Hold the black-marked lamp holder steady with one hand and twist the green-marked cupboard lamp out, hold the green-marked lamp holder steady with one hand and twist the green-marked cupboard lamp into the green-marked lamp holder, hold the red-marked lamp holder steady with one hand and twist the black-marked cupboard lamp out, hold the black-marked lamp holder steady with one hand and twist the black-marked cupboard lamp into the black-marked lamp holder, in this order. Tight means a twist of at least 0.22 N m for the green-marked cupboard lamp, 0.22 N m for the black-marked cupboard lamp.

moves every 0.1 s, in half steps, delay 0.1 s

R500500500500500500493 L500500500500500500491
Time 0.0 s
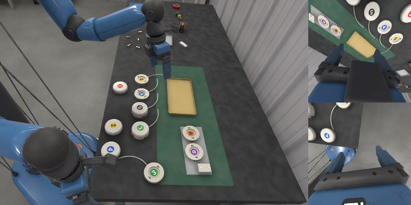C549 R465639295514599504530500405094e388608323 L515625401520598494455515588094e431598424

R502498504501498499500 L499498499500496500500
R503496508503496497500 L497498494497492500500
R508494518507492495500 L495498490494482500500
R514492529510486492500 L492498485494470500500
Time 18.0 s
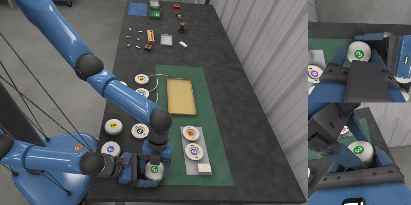C549 R513678320593537505505500400087e380657329 L511676318499594466401505516074e450615388

hold
R499498499 L500500500
R493486499 L500486500
R487472499 L500470500
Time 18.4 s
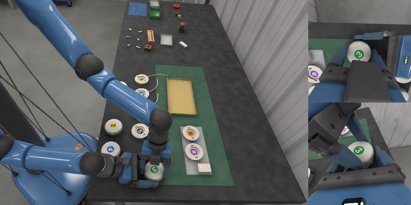C549 R513678320593537505506500400087e380657329 L511676318499594466401504516074e450614388

R482462499 L500458500500492500500
R479460500 L499456501500482500500
R486476501 L500470500500472500500
R494496500 L501490499497466500500
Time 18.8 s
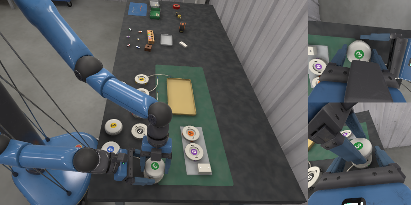C549 R509670320593537505505500400087e377658329 L511667318502594466400505506074e448617388

R497506500 L501500499497464500500
R497508500 L503500500499466499500
R497504500501500499500 L501500501500476500500
R497502500 L499498501500486500500
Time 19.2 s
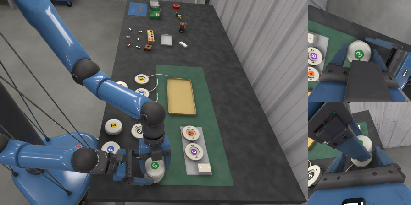C549 R509671320593537505505500400087e375658329 L512667318511594467402504479074e445621389

L500498500500492500500
L500500500
hold
hold
hold
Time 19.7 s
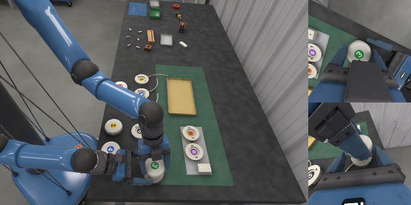C549 R509671320593536505505500400087e375658329 L512667318513594467403504475074e444622389

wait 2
R507508501 L499510501
R514516502 L499520501497500500500
R517522502499498501500 L500526500
R517524499 L503526500
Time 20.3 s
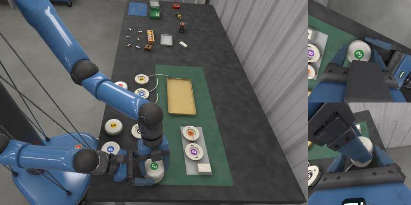C549 R511674320593537505506500400087e377658329 L512670318512593466403504475074e444623390

R514522499 L500524500
R508518500 L500518500
L500508500
hold
